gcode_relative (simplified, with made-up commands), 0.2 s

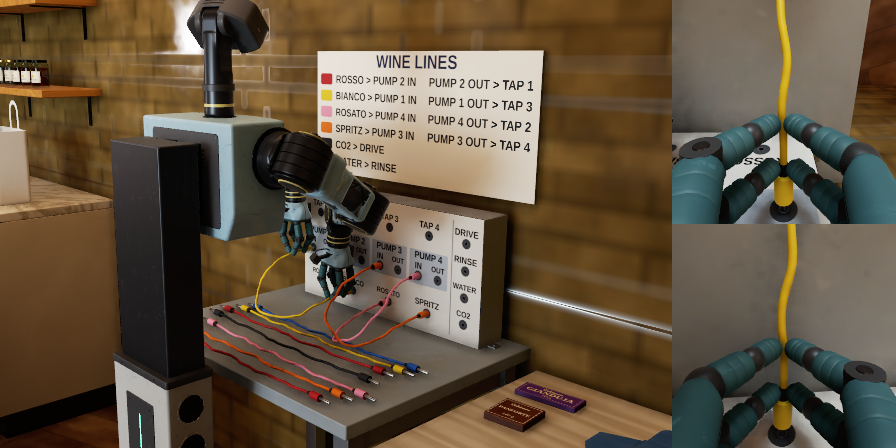R 473 106 56, 4 10 -99, -1 99 10, 1, tips 19 -9 132, 19 8 132, -19 9 131, -19 -10 132. L 476 267 147, 1 0 -100, 2 100 0, 1, tips 19 7 132, 19 -10 132, -19 -10 132, -19 10 131. Base. Camera -873 -1324 663, 67 71 -21, 73 -68 1

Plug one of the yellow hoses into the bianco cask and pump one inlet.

T1 G91 G1 X7.4 Y-0.6 Z0.5 A0.0 B-0.2 C0.0 S0.0
T1 M100 (thumb) 0.9 3.7 -1.9
T1 M100 (index) 0.0 -3.1 -2.0
T1 M100 (middle) 0.0 -3.2 -2.1
T1 M100 (ring) 0.0 2.7 -2.9
T2 G91 G1 X7.2 Y-0.6 Z0.9 A0.0 B-0.2 C0.0 S0.0
T2 M100 (thumb) -1.0 -2.0 -1.0
T2 M100 (index) 0.0 3.0 -1.0
T2 M100 (middle) 0.0 3.1 -1.1
T2 M100 (ring) 0.0 -3.9 -1.1
M100 (base) -0.3 0.0 0.0
